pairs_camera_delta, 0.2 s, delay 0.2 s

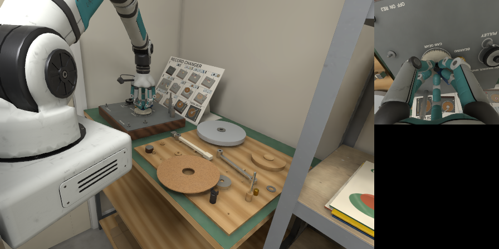R -203 -91 1005, -8 91 41, 44 -34 84, 23, tips 0 -19 146, 19 -6 147, 11 16 147, -11 16 146, -19 -6 147. Base. Camera 436, 8 -91 -41

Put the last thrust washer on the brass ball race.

position x=+2 y=-7 z=-5 grip=-1 thumb thumb_x=+0 thumb_y=+0 thumb_z=+0 index index_x=+0 index_y=+0 index_z=+0 middle middle_x=+0 middle_y=-1 middle_z=+0 ring ring_x=+0 ring_y=+0 ring_z=+0 little little_x=+0 little_y=+0 little_z=+0 | base forward=+0 left=+0 turn_left=+0.0
